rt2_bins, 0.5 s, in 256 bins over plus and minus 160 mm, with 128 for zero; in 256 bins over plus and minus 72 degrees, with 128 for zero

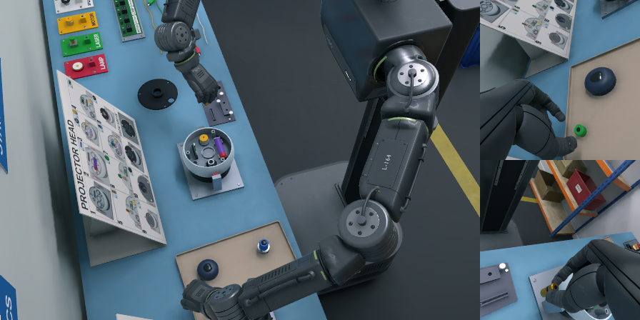R 431 -119 133, 4 -7 -100, -58 81 -8, 1, tips 13 29 105, 14 49 106, 5 37 56, -8 35 50, -18 34 45. L 573 389 53, 0 0 -100, -58 81 0, 13, tips 13 -21 104, 13 -57 105, 5 -37 62, -8 -34 55, -18 -33 50. Base. Camera 598 774 1202, -15 -53 -83, -96 28 0

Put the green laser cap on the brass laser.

0 174 222 128 128 128 129 255 128 128 128 128 128 128 128 128 128 128 128 128 128 128 128 128 128 128 128 128 128 214 128 128 128 128 128 128 128 128 128 128 128 128 128 128 128 128 128 128
